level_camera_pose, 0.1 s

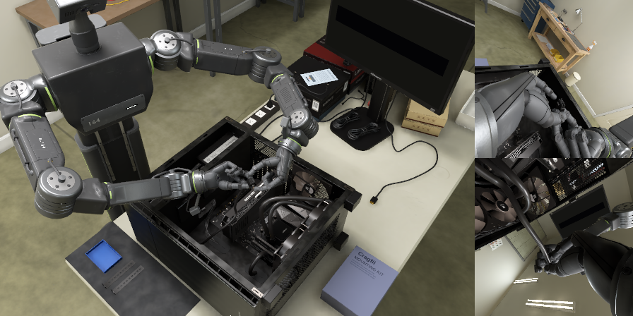R 7 835 688, 82 -28 -50, 55 15 82, 2, tips 12 29 106, 20 40 105, 6 46 107, -8 37 47, -18 35 42. L 26 819 683, -92 30 -25, -34 -32 88, 18, tips 13 -18 104, 12 -61 105, 5 -36 62, -8 -34 55, -18 -33 50. Base. Camera 1169, -2 73 68, 100 2 0
R502709422582472450555515582002t500500500i500500500m500500500r500500500l500500500 L506705421408530475466468588018t500500500i500500500m500500500r500500500l500500500 B500500500

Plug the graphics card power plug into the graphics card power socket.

R502709422582472450555515582000t501516495i498496499m499492496 L505705420408530475466468588019
